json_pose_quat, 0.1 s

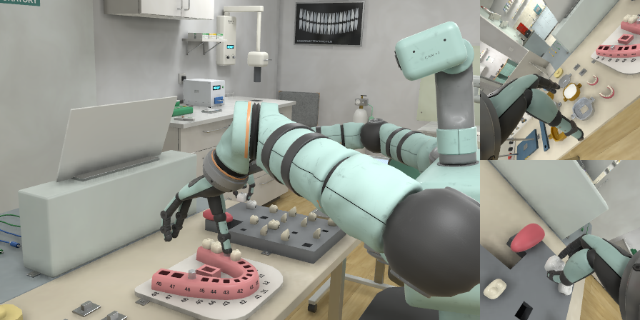R 687 -336 95, 0 0 -100, 100 2 0, 14, tips 13 21 104, 13 58 105, 5 37 57. L 348 370 267, 0 0 -100, -100 0 0, 81, tips 13 10 103, 18 -89 104, 3 -90 105. Base. Camera -63 947 556, 50 -84 -23, -86 -52 2
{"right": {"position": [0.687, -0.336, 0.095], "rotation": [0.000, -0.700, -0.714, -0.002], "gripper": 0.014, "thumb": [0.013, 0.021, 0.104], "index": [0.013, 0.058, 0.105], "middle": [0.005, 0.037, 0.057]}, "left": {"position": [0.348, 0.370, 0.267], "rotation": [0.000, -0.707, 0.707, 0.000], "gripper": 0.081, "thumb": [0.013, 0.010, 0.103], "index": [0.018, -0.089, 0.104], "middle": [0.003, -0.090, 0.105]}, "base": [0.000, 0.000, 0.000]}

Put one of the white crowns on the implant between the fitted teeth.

{"right": {"position": [0.675, -0.310, 0.123], "rotation": [0.001, -0.654, -0.756, -0.001], "gripper": 0.000, "thumb": [0.014, 0.037, 0.099], "index": [0.015, 0.041, 0.100], "middle": [0.005, 0.037, 0.055]}, "left": {"rotation": [0.000, -0.707, 0.707, -0.001]}}
